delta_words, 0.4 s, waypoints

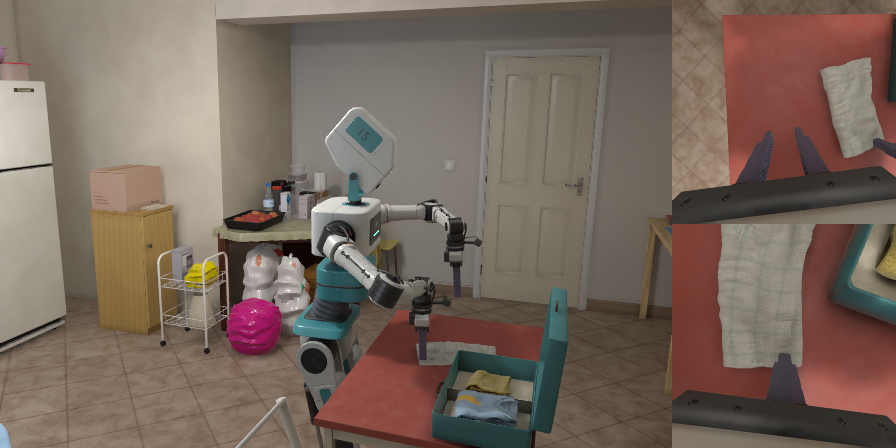R 305 874 1933, 5 100 5, -15 6 -99, 0. L 468 724 2184, 8 100 -2, -21 0 -98, 40. Base. Camera 895, 0 21 98, 100 0 0

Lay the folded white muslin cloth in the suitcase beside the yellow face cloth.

R right 11 up 32 away 2 tipnear 1 ccw 10 open 16 L right 0 B500500500
